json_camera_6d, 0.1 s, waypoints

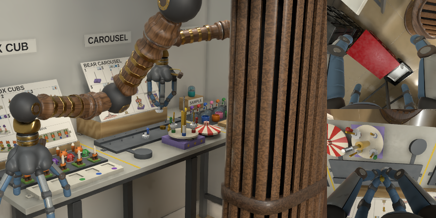R -8 -27 2061, 0 97 26, -100 1 -6, 12, tips 0 -15 179, 13 0 179, -1 16 179, -14 1 178. L -374 268 1288, 0 97 25, 76 -16 63, 195, tips 0 110 179, 110 0 179, 0 -110 179, -110 0 179. Base. Camera 1487, 0 -97 -25
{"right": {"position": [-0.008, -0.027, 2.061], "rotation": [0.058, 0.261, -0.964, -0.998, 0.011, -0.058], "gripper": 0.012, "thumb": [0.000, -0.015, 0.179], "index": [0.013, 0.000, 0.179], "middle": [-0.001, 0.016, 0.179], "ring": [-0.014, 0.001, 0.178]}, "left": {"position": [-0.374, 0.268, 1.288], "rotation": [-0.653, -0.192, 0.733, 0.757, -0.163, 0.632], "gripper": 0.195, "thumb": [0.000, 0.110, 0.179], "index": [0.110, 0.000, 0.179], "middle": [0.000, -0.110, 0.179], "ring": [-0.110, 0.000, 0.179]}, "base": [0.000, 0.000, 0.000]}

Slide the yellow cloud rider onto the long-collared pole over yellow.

{"right": {"position": [0.044, -0.055, 2.090], "rotation": [0.523, 0.223, -0.823, -0.852, 0.135, -0.505], "gripper": 0.000, "thumb": [0.000, -0.005, 0.173], "index": [-0.003, 0.000, 0.170], "middle": [0.001, 0.001, 0.171], "ring": [-0.001, 0.000, 0.170]}, "left": {"position": [-0.374, 0.269, 1.288], "rotation": [-0.653, -0.193, 0.732, 0.757, -0.163, 0.633], "gripper": 0.195, "thumb": [0.000, 0.110, 0.179], "index": [0.110, 0.000, 0.179], "middle": [0.000, -0.110, 0.179], "ring": [-0.110, 0.000, 0.179]}, "base": [0.000, 0.000, 0.000]}
